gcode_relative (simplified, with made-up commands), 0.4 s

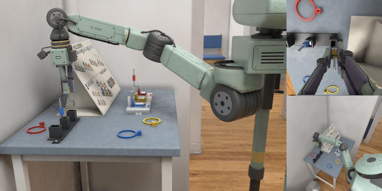R 783 -169 126, -3 -3 -100, 2 -100 3, 11. Base. Camera 420 823 369, 8 -96 -26, -100 -8 -2

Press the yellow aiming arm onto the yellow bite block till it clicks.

G91 G1 X-56.6 Y-13.8 Z2.5 A0.2 B0.1 C-0.4 S0.0
